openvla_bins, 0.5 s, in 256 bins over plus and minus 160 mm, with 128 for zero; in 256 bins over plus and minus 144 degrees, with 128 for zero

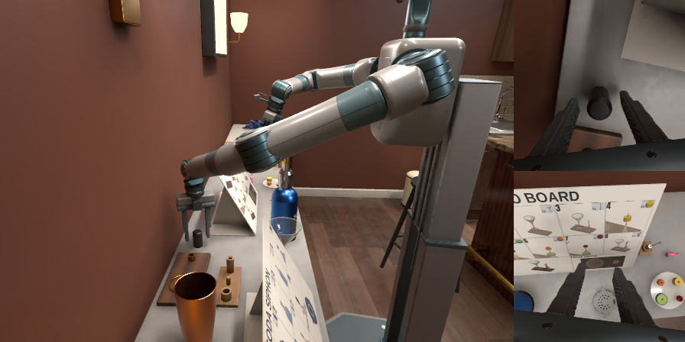R 11 -113 1391, -35 86 38, 22 -32 92, 43. L -217 236 1140, -2 94 34, 94 -10 32, 65. Base. Camera 652, 2 -94 -34

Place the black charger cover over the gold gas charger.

128 128 128 128 128 128 86 128 127 128 128 128 128 51 128 128 128
